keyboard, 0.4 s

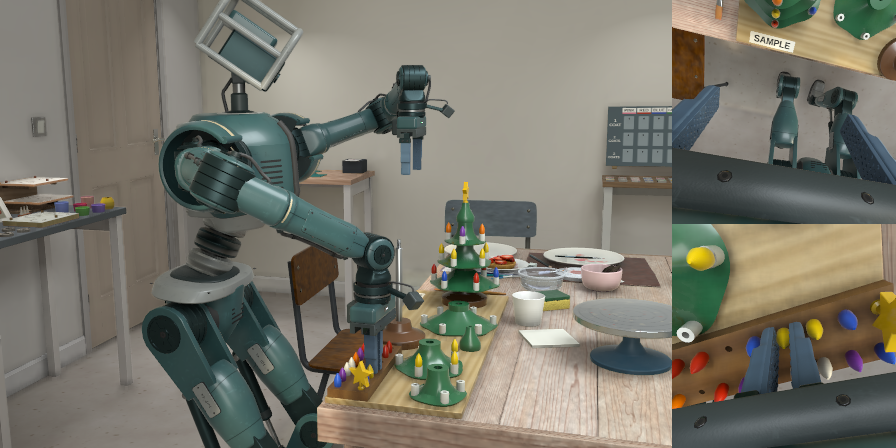R 60 493 1309, 0 100 0, -40 0 -92, 12. L 177 190 1817, -1 100 0, -31 -1 -95, 110. Base. Camera 535, 0 18 98, 100 2 0

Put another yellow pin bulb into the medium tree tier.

R> d9 r37 w11 x4
